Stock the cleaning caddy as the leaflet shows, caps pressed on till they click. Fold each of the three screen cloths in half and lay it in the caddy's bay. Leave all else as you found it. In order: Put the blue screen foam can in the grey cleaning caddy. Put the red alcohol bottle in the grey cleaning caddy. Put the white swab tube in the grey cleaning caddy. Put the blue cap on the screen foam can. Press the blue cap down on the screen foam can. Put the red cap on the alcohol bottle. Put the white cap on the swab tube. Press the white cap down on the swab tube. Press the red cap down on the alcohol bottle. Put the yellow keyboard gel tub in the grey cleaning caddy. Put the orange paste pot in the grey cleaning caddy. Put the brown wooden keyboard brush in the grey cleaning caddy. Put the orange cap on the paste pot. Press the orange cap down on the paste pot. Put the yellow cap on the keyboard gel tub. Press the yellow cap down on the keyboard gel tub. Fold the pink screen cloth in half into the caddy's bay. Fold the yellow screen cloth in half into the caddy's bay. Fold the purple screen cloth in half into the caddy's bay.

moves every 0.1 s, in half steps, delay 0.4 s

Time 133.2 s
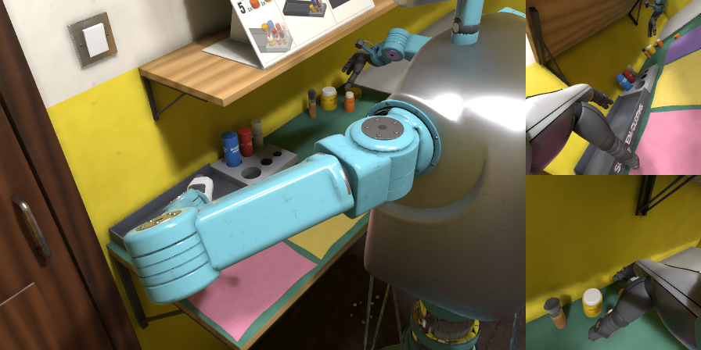C537 R551675602442581509511497599096t515492624i521601625m504605626e638643534 L455675453497593537509537408096t515512623i521394624m504394625e465604351

R487514513t500503500i500497500m500496500
R487516513t500504500i500496500m500495500
R487518511t500504500m500494500
R487520509t500504500i500496500
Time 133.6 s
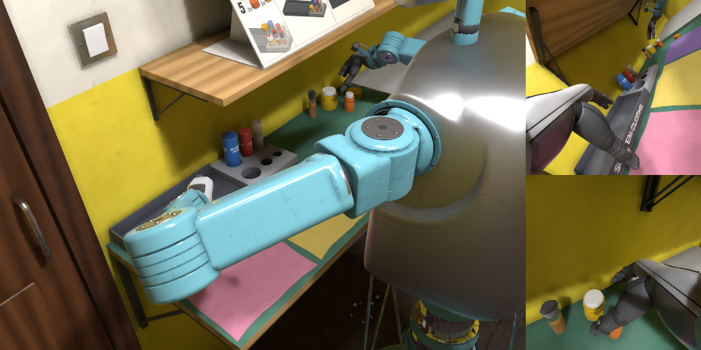C537 R548679605442581509511497599086t515497625i521596626m504601626e634644534 L455675453497593537509537408096t515512623i521394624m504394625e465604351

R483524506m500495500
R480526504t500506500i500497500m500498500
R480528504t500501500i500499500m500498500
R480528504t500504500i500498500m500498500
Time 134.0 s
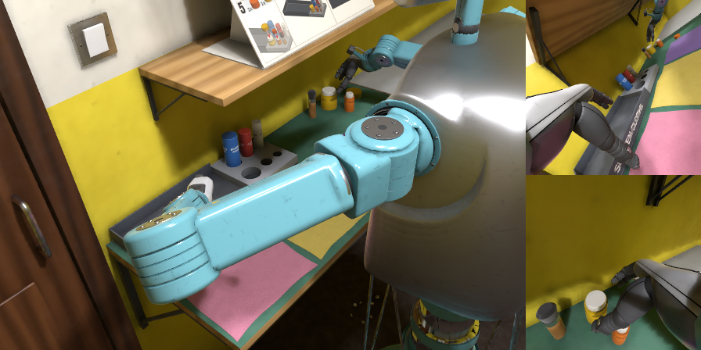C537 R546682607442581509511497599078t515501625i521592626m504595625e630646535 L455675453497593537509537408096t515512623i521394624m504394625e465604351

R480526502t500510500i500493500m500495500
R484522502t499500500i500501500m500499500
R488514501t500504500i500498500m500498500
R494510501t500495500i500502500
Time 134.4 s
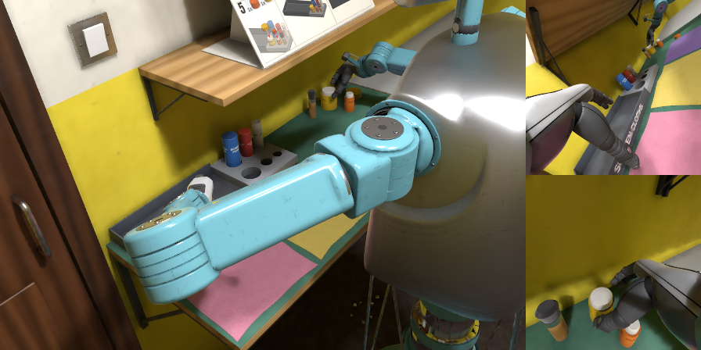C537 R542687609442581509511497599069t515506625i521589626m504591625e625649534 L455675453497593537509537408096t515512623i521394624m504394625e465604351

R496506500
Ri500501500
hold
hold
